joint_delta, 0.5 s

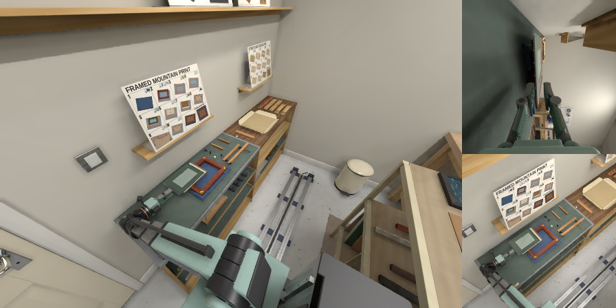R joints -8 65 71 71 -81 -94 26, 592 -154 57, 0 -99 -10, 0 -10 99, 17. Torso joints 664. Base. Head -56 42. Camera 1 100 841, 41 -62 -67, -83 -55 0

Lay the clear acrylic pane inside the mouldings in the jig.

R536486498498486533509500 B500500500
